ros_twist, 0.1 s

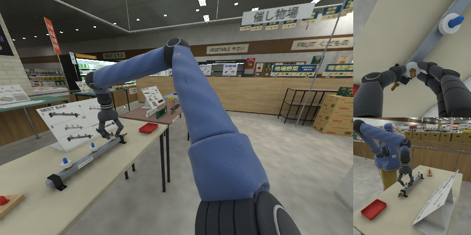R 828 -411 88, 0 0 -100, 67 74 1, 24, tips 0 -24 176, 15 22 177, -15 22 177. Camera 108 -84 465, 52 -78 -36, -83 -56 0

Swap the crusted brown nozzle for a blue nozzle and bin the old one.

twist: {linear: {x: 0.006, y: -0.004, z: 0.003}, angular: {x: -0.05, y: -0.05, z: 1.77}}
gripper: {position: 0.009}
thumb: {thumb_x: 0.000, thumb_y: 0.000, thumb_z: 0.000}
index: {index_x: 0.000, index_y: 0.000, index_z: 0.000}
middle: {middle_x: 0.000, middle_y: 0.000, middle_z: 0.000}
